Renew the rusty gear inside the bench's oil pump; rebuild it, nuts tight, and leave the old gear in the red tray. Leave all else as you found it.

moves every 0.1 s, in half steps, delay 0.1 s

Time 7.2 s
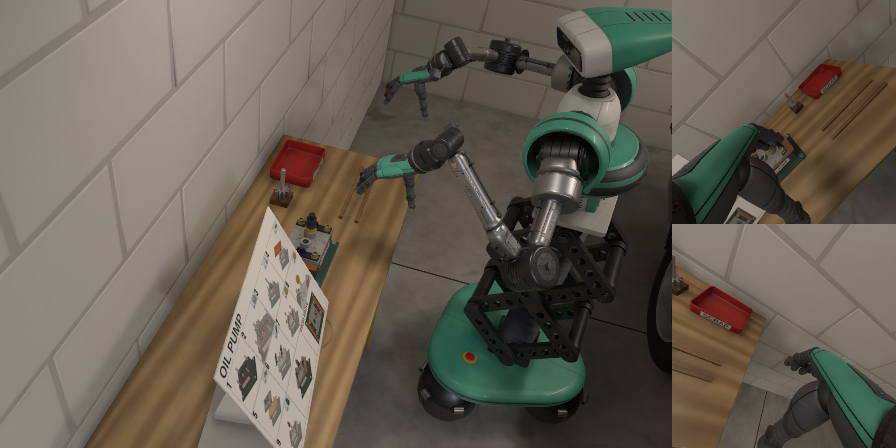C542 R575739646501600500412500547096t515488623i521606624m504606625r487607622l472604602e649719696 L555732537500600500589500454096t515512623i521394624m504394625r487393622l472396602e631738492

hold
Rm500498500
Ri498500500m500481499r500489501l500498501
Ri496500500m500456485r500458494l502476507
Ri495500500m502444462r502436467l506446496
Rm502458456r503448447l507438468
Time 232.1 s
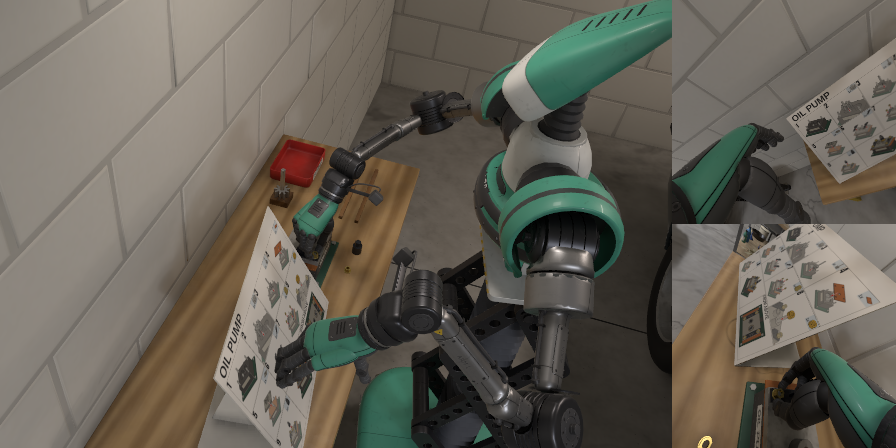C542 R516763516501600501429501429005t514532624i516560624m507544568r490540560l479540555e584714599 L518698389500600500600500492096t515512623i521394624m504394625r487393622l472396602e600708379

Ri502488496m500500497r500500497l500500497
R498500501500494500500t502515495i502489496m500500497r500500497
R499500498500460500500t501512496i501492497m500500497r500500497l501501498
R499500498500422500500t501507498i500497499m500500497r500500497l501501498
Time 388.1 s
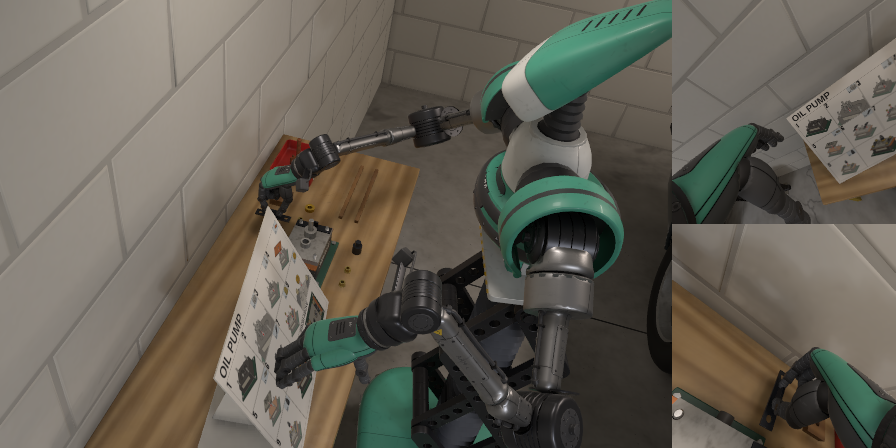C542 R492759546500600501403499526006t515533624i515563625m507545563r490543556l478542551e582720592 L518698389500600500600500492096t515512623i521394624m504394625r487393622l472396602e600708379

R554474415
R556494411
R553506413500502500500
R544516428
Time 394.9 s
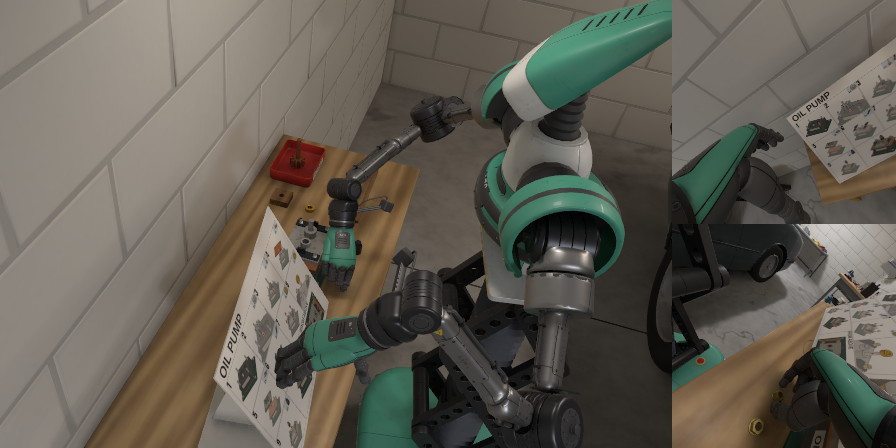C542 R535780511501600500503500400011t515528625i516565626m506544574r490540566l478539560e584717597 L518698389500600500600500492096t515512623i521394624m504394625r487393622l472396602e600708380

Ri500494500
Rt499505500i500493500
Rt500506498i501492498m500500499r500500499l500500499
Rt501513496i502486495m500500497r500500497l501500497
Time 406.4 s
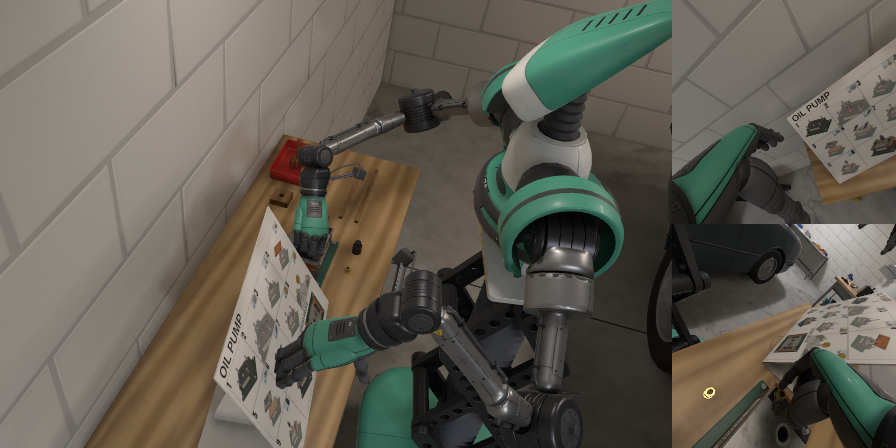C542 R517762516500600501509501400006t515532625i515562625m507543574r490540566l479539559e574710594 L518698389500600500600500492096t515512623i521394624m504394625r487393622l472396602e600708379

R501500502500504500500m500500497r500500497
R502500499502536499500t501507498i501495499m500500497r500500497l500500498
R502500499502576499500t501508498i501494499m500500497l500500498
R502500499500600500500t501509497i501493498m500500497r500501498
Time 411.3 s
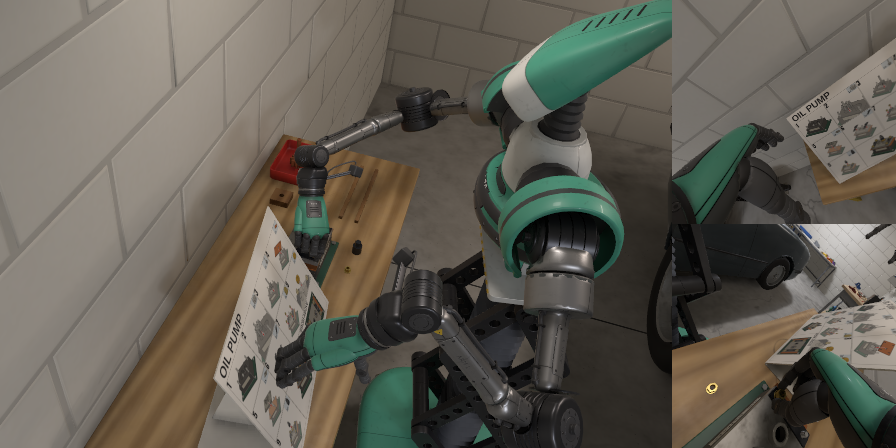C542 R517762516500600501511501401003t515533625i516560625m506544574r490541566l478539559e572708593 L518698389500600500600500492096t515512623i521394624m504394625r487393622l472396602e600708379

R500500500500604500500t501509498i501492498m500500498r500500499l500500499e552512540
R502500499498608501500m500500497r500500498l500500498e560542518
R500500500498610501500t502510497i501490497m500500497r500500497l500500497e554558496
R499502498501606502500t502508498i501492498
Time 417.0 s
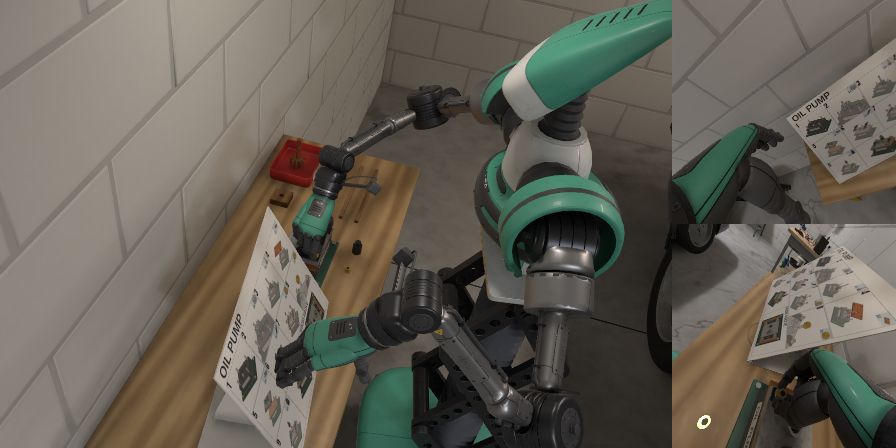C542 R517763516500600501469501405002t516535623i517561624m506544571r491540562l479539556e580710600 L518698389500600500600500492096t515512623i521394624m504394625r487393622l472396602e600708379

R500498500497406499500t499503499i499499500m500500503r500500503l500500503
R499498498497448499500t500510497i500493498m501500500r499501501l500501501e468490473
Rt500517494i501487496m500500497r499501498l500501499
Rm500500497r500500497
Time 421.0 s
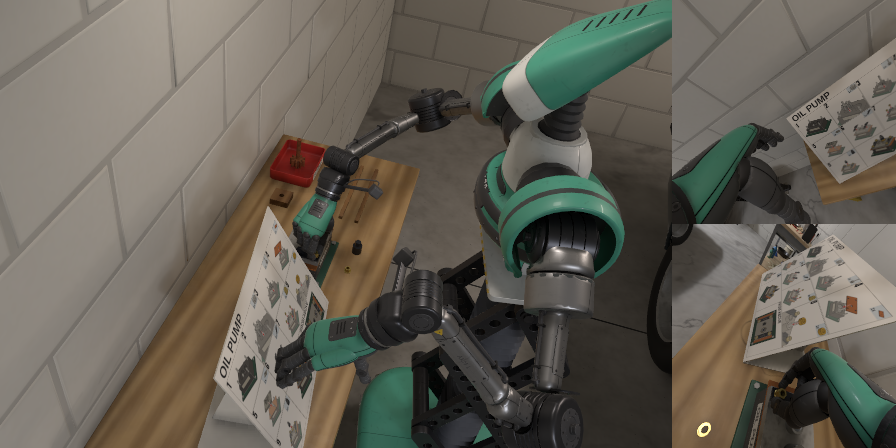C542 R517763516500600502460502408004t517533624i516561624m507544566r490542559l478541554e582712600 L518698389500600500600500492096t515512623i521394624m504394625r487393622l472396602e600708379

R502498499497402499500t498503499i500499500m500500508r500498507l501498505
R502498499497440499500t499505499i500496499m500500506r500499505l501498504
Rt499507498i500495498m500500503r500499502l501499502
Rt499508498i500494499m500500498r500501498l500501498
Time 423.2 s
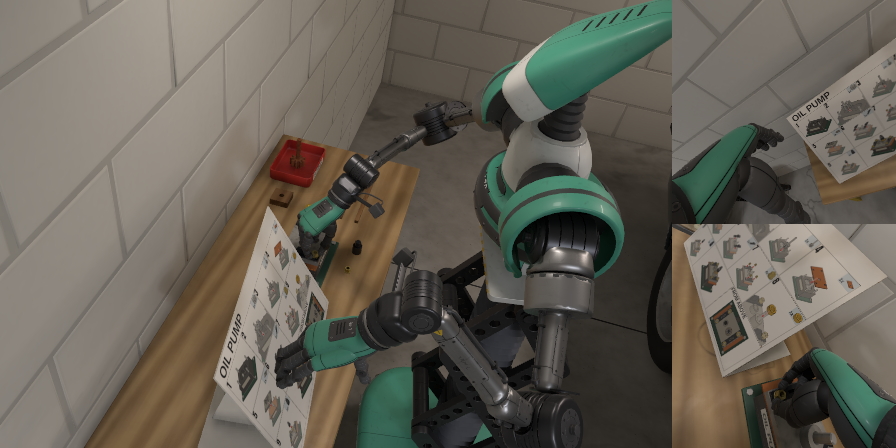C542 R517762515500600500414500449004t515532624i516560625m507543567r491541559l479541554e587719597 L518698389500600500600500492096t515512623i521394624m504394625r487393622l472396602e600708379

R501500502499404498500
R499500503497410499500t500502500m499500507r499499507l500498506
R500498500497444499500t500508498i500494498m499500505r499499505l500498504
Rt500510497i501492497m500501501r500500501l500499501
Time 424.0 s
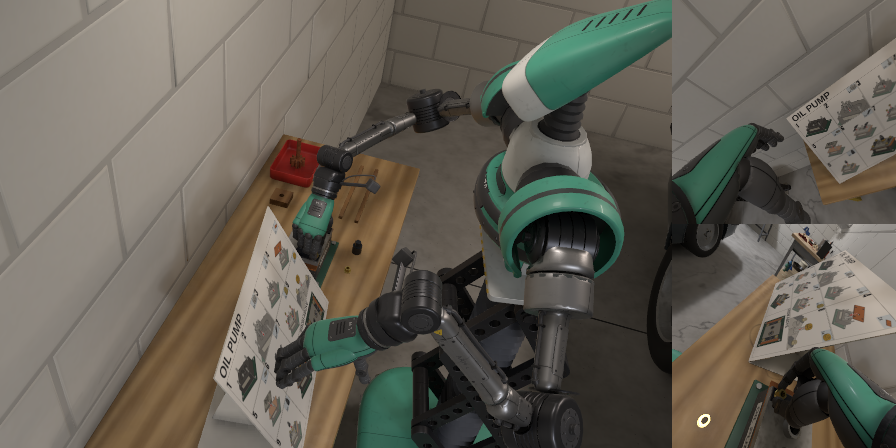C542 R517763516501600501463501407002t515534624i516559624m507544569r490540562l478539556e581712599 L518698389500600500600500492096t515512623i521394624m504394625r487393622l472396602e600708379

R499500498500592500500t501510497i501492498m500500498e530534495
R499500498501588502500t501508498i500495498
R499500498501558502500t501502500i500498500m500500501
Rt501499500i500501500r500500501l500500501
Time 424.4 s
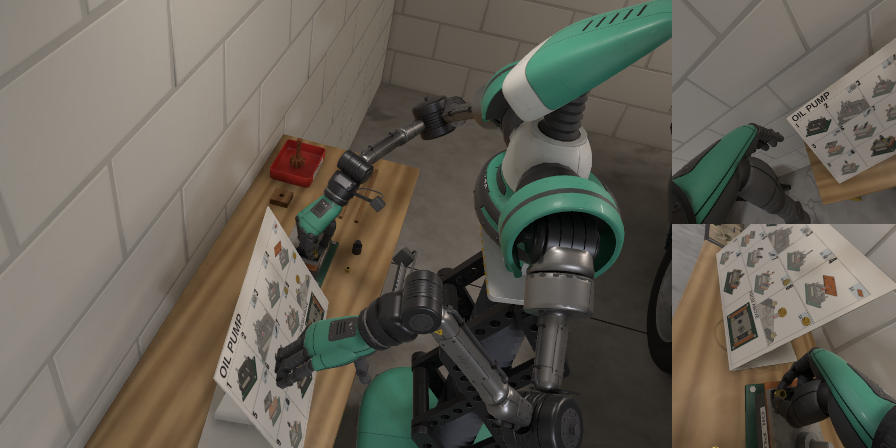C542 R517762515501600501419501441002t515535624i516558624m507544567r490541560l479540555e586717598 L518698389500600500600500492096t515512623i521394624m504394625r487393622l472396602e600708379

R500500500500506500500t501499500i500502500
R500500500500492500500
R501502502500452500500
R501502502500410500500
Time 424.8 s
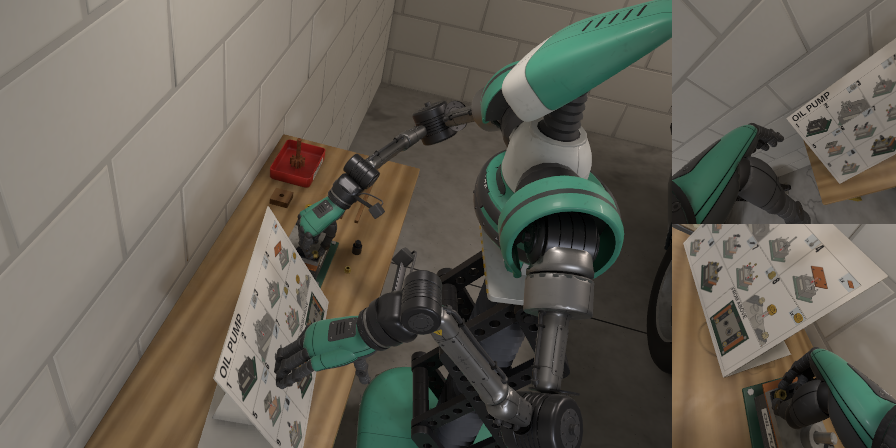C542 R517762515501600500414501449004t515533624i516560624m507544569r490541561l479540555e586719597 L518698389500600500600500492096t515512623i521394624m504394625r487393622l472396602e600708379

R499498503500392500500i500499500
R499498503499388498500
R498498501497388499500
R500498500497398499500t500502501i499503501m499499505r500499505l500499504
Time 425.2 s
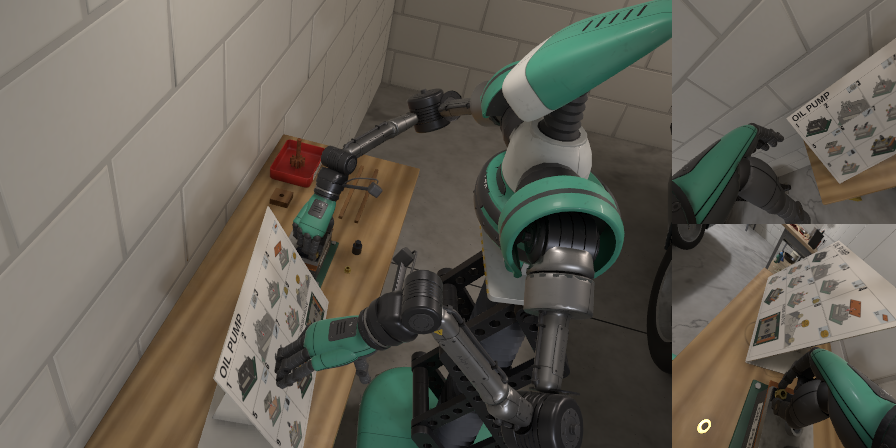C542 R517763516501600502465502406005t515533624i516561625m507544569r490541561l479540556e580712599 L518698389500600500600500492096t515512623i521394624m504394625r487393622l472396602e600708379

R500496500497436499500t500504499i500498499
Rt501512496i501491497m500500501r500500501l500499501
Rt500506498i501495499m500500498r500500497l500500498
R502500499500510500500t500505498i500496499m500500497
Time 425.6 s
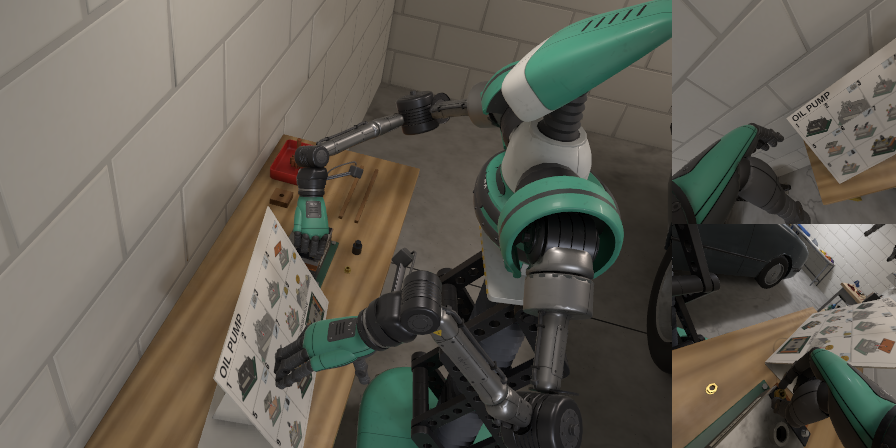C542 R517763516501600501512501401002t516535624i516560624m506543573r490540565l478539559e573710593 L518698389500600500600500492096t515512623i521394624m504394625r487393622l472396602e600708379

R501500497500548500500t500506499i500495499m500500498r500501498l501501498
R502500499502584499500t500508498i500494498m500500498r499501498l501501498
R502500499500604500500t501510497i501494498m500500498
R502502499501606502500t501512497i501492498m500500498r500500498l500500498
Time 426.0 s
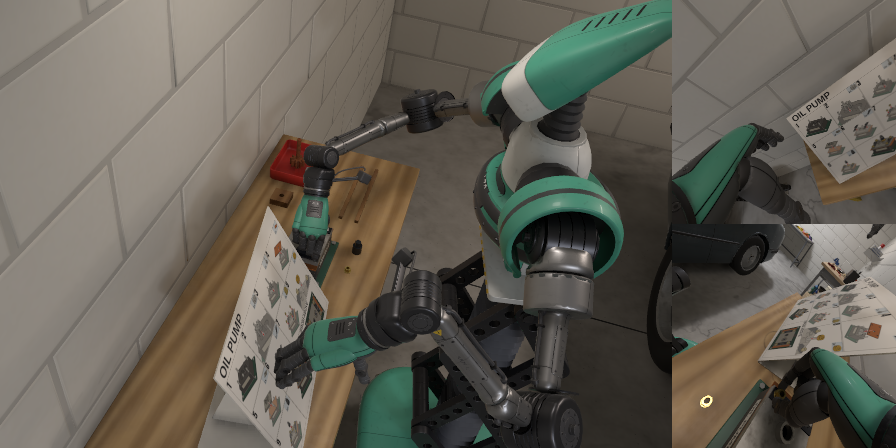C542 R517763516501600501482501402001t515535624i516559624m506543570r490541562l479540556e578711597 L518698389500600500600500492096t515512623i521394624m504394625r487393622l472396602e600708379

R499502498500608500500t502512496i501491497m500500498r500501498
R499500498498602501500t502509497i501492498l500500499
R497500499498570501500t501503499i500497499m500500501r500500501l500500501
R499500498501530502500t500499500i500501500
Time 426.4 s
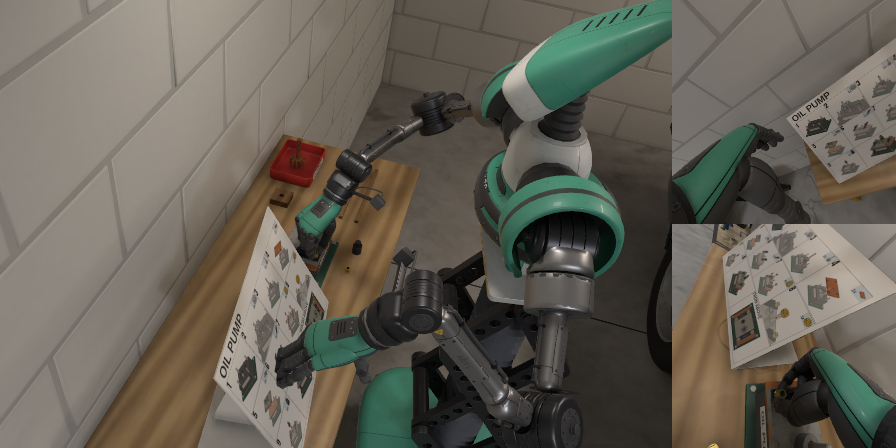C542 R517762515501600500421501439001t514535624i516559624m506544567r490542559l479540554e585715599 L518698389500600500600500492096t515512623i521394624m504394625r487393622l472396602e600708379

Rt501499500i500502500
R500500500502494499500t501499500
R500502500502458499500
R501502502500420500500
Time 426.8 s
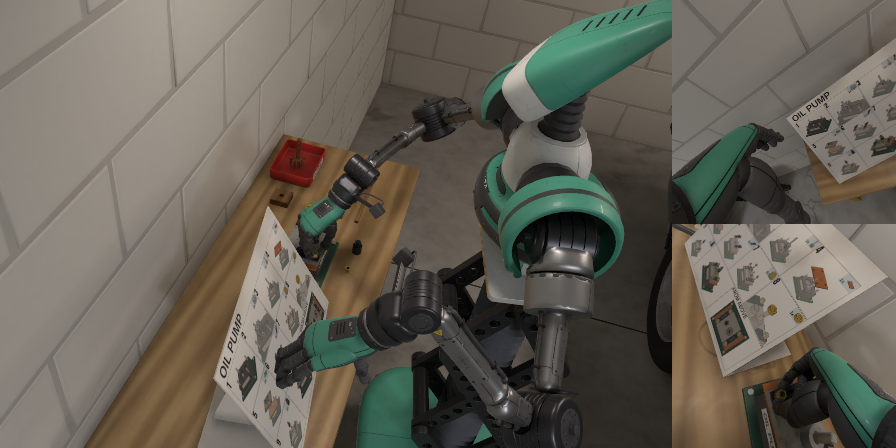C542 R517762515500600500414501449004t514533624i516560624m506544569r490541561l478540555e585717598 L518698389500600500600500492096t515512623i521394624m504394625r487393622l472396602e600708379

R499500503500398500500
R499498503499394498500i500499500
R498498501497392499500
R498498501497392499500t500502500i499503501m500500505r500499505l501499505
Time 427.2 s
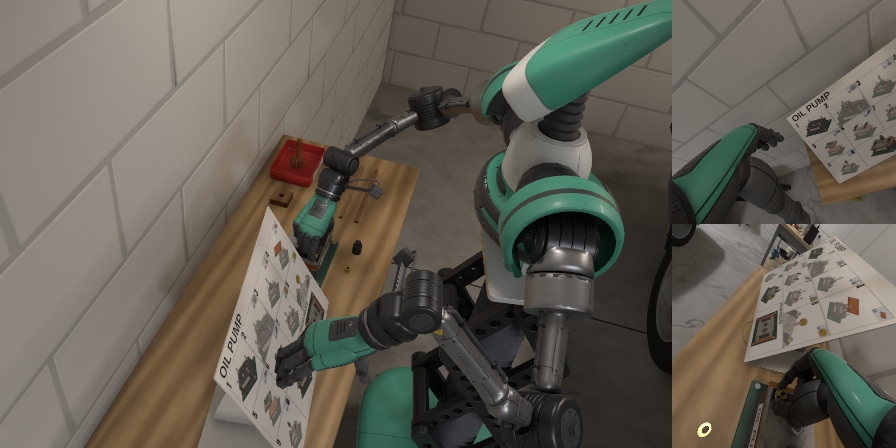C542 R517763516501600502461502408005t515532624i516561625m506544569r490541561l478540555e580710600 L518698389500600500600500492096t515512623i521394624m504394625r487393622l472396602e600708379

R500498500497424499500i499500500l501499504
R500498500497466499500t501510497i501492497m500500502r500500502l500500502
Rt500507498i501494498m500500498r500501498l500501498
R500498500500504500500i501495499r500500497
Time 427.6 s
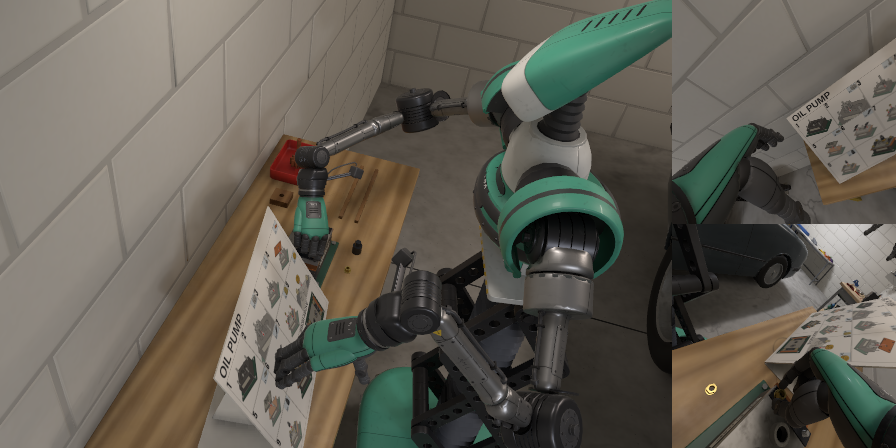C542 R517763516501600500512500401004t515533624i516560625m506543573r490540565l479539559e573709593 L518698389500600500600500492096t515512623i521394624m504394625r487393622l472396602e600708379

R502500499502536499500t500506498m500500497r500500498l500500498
R502500499502576499500t501508498i501495499r500500498l500500498
R502500499500600500500t502509497i501494498m500500498
R502500499500604500500t502510497i501492497m500500498r500501498l501500498e552528521
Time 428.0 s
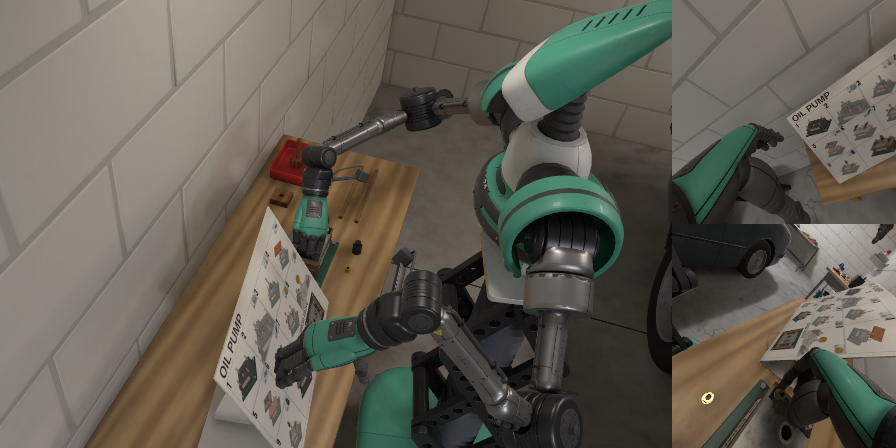C542 R517763516501600501487501401002t514534624i516559625m507544570r490541562l478540556e577709597 L518698389500600500600500492096t515512623i521394624m504394625r487393622l472396602e600708379

R501500497500606500500t502511497i501491497m500500498
R499502498501608502500l500501499
R499500498501582502500t501505499i500496499
R499500498501540502500t501500500i500501500m500500501r500499501l500500501
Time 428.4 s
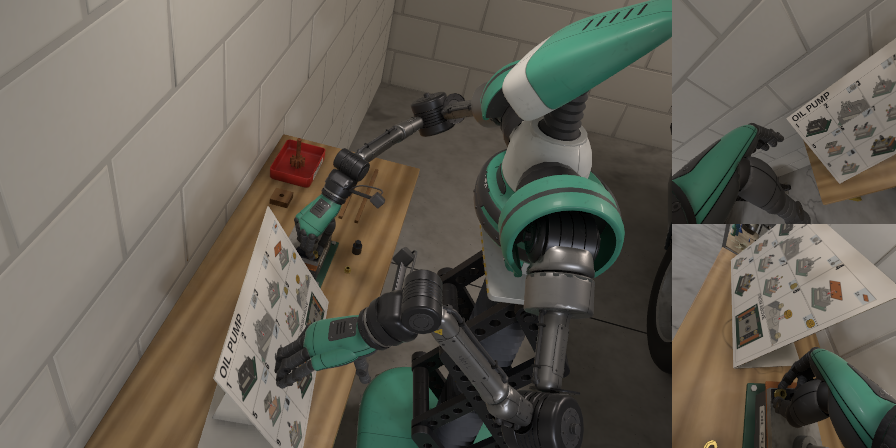C542 R517763516501600501424501435001t514535624i516559624m507544568r490542560l479540554e585715599 L518698389500600500600500492096t515512623i521394624m504394625r487393622l472396602e600708379

R499500498500512500500t500499500i500502500
Rt500499500
Rt501500499
hold
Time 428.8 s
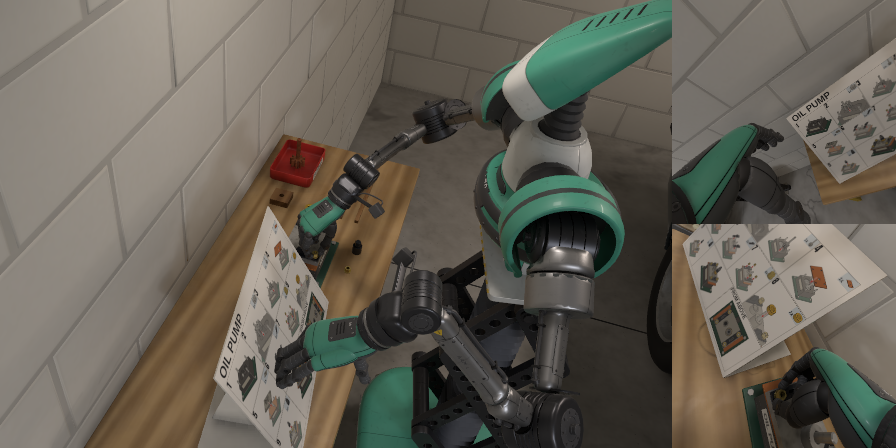C542 R517762515501600500413500450004t514533624i516560624m507544568r491541561l479540555e586718597 L518698389500600500600500492096t515512623i521394624m504394625r487393622l472396602e600708380

hold
hold
R499500503503458501500
R499500503503414501500
R499500506500392500500
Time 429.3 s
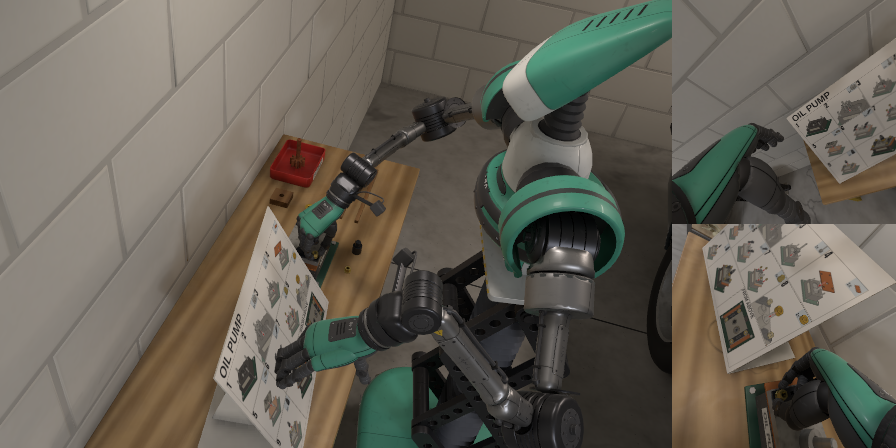C542 R517763515500600502424501435004t515533623i516561624m507544569r491541561l479540555e586717598 L518698389500600500600500492096t515512623i521394624m504394625r487393622l472396602e600708379

R499498503497390499500i500499500
R499498503497388499500
R500498500497388499500t500499501i499503501m499500506r500500505l500499504
R502498499497420499500t501502500i500498499
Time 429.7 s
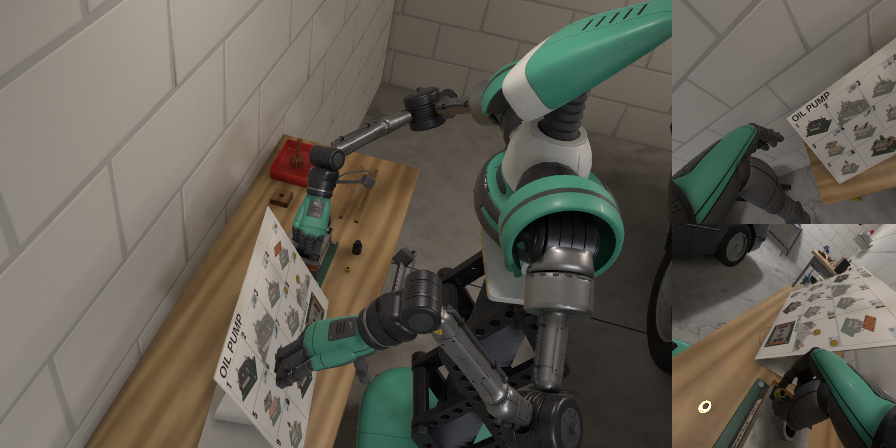C542 R517763516500600502491502400005t515533623i516562625m507544569r491541561l479540555e578710597 L518698389500600500600500492096t515512623i521394624m504394625r487393622l472396602e600708379

R502498499499464498500t501505499i501495498m500500502r499500502l500500502
Ri501493498m500500498r499500498l501500499
R500498500500504500500m500500497l501501498
R500500500500536500500t500505499m500500497r500500497l500500498
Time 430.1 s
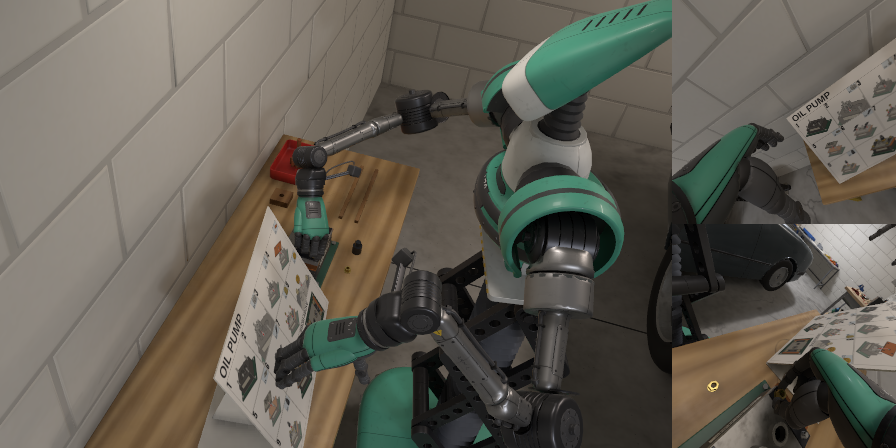C542 R517763516501600501516501401002t515534623i516559624m506543572r490540564l479539558e573709592 L518698389500600500600500492096t515512623i521394624m504394625r487393622l472396602e600708379

R500500500500578500500t501507498i501495499r500501498l500501498
R500500500500602500500t501508498i501494499m500500497r500501498l500500498
R502500499500606500500t502509497i501493498r500501498e554528527
R500502500500608500500t502510497i501491497m500500498r500501498l500500498e550546503
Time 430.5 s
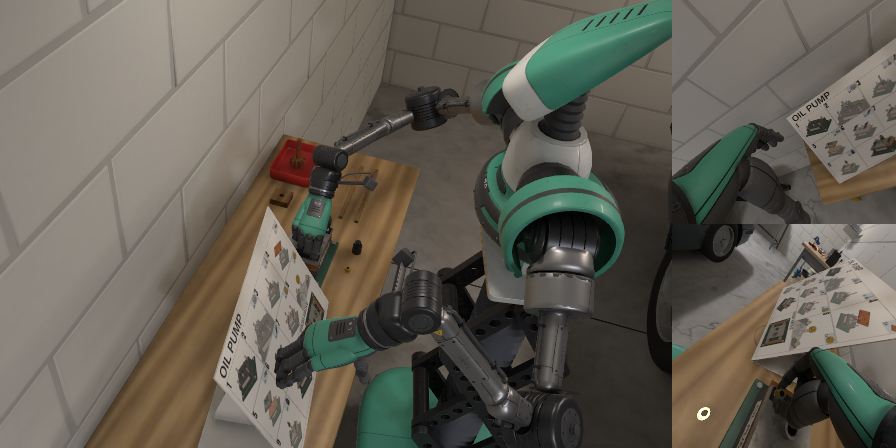C542 R517763516501600501464501407001t515535623i517559624m506544568r490541561l478540555e579710598 L518698389500600500600500492096t515512623i521394624m504394625r487393622l472396602e600708379

R499502498500610500500i501491497m500500498
R497500499501582502500t501504499i500496499m500500499l501500500
R500500500501542502500t500499500i500501500m500500501r500499501l500500501
R500500500t500499500i500502500
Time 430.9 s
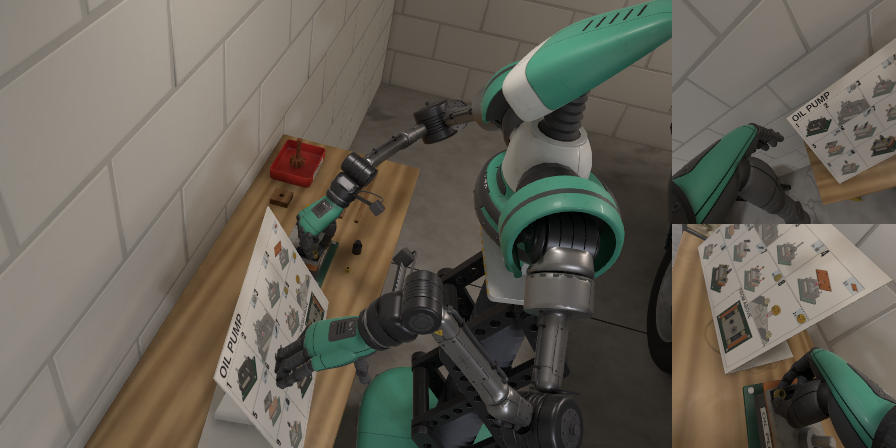C542 R517762515500600501416501446002t515534624i516558624m506544567r490542560l478540554e587718597 L518698389500600500600500492096t515512623i521394624m504394625r487393622l472396602e600708379

Rt500499500i500502500
R500502500500468500500
R501502502500426500500
R499500503500398500500
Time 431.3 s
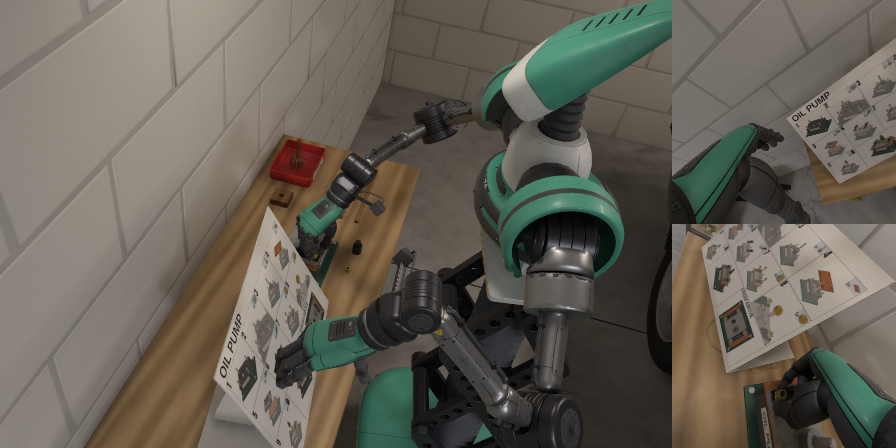C542 R517763515500600501422501437004t514533624i516561624m506544568r490541561l478540555e587718597 L518698389500600500600500492096t515512623i521394624m504394625r487393622l472396602e600708379

R499498503499390498500
R500498500499388498500i500499500
R500498500497388499500t501499501i499503501m500500506r500499505l501499505
R502496499497418499500i499502500
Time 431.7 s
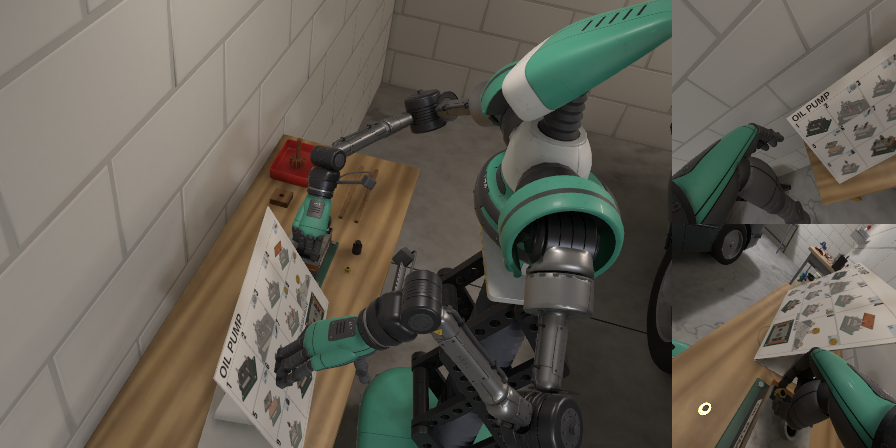C542 R517763516500600502488502401005t514533624i516562625m506544568r490541561l478540555e579712597 L518698389500600500600500492096t515512623i521394624m504394625r487393622l472396602e600708379

R502496499497462499500t501507498i500494498m500500504r500500503l501499503
Rt501516495i502484495m500500497r500501498l501501498
R501500502500502500500t502518494i503483495m500500497r500500497l501500497
R500500500500532500500m500500497r500500497
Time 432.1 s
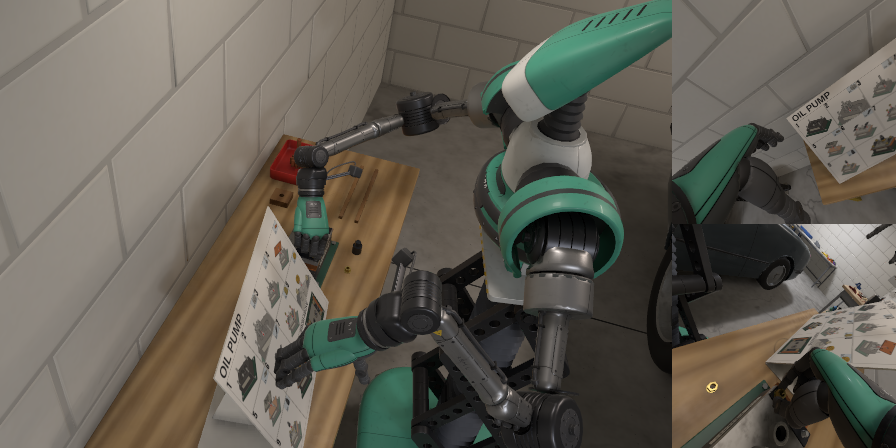C542 R517763516500600500514500401001t515535623i516559624m506544571r490541564l479539558e574711592 L518698389500600500600500492096t515512623i521394624m504394625r487393622l472396602e600708379

R500500500502572499500t502517494i502486494m500500497r500500497l500500498
R500502500502600499500i502485494m500500497l500500498
R500502500500608500500t503518494m500500497r500500497l500501498
R500500500499608503500
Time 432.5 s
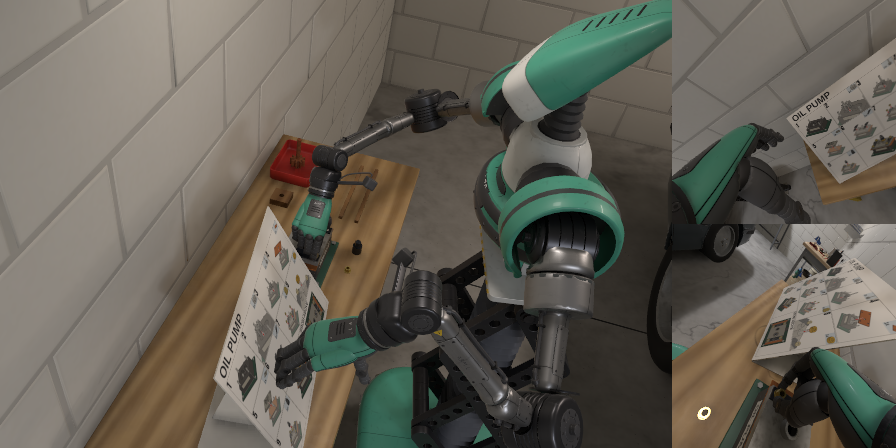C542 R517763516501600502464502407000t515536624i516558624m507544568r490540560l479539555e579711598 L518698389500600500600500492096t515512623i521394624m504394625r487393622l472396602e600708379

R499502498499610503500t503517494i502486495m500500498l500500498e534542490
R497500499498586501500t502508498i501493498m500500499l500500499
R497500499500546500500t500499500i500499500m500500501r500500501l500500501
Rt500499500i500501500
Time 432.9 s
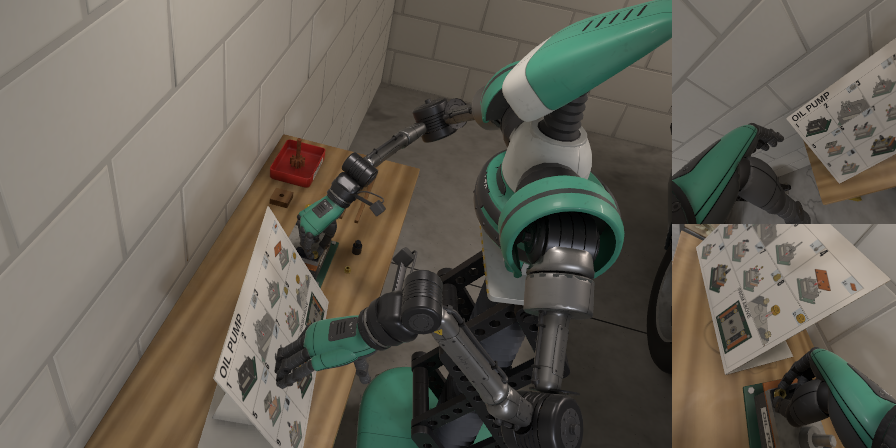C542 R517762516500600500415500448001t515535624i516559624m507544566r490540559l478540553e586718598 L518698389500600500600500492096t515512623i521394624m504394625r487393622l472396602e600708379

Rt500499500i500502500
R501502502500474500500
R503502501500430500500
R501500502500400500500t500501499
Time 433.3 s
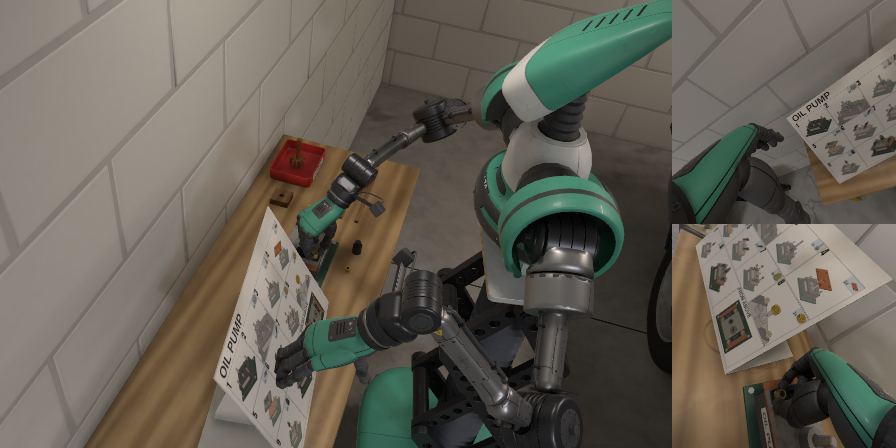C542 R517763515500600501420501440004t514533624i516560624m507544567r490540560l478540555e586718598 L518698389500600500600500492096t515512623i521394624m504394625r487393622l472396602e600708379

R499500503500392500500
R498498501499392498500i500499499
R500498500499390498500i500498499
R500496500497412499500t501504499i500496499m500500506r500500505l501499504
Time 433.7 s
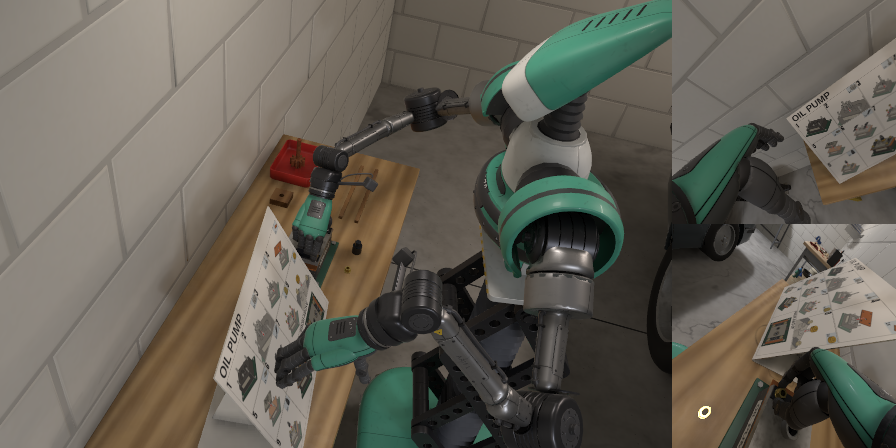C542 R517763516500600502482502402004t514533623i516561624m507544567r490540560l478540555e579711598 L518698389500600500600500492096t515512623i521394624m504394625r487393622l472396602e600708379

R500496500497454499500t501508498i500494498m500500503r500500503l501500502
R500498500t501505499i500497500r500501501
Rt500506499i500497500m500500498l500501498
R502500499500524500500i501496499m500500498r500501498
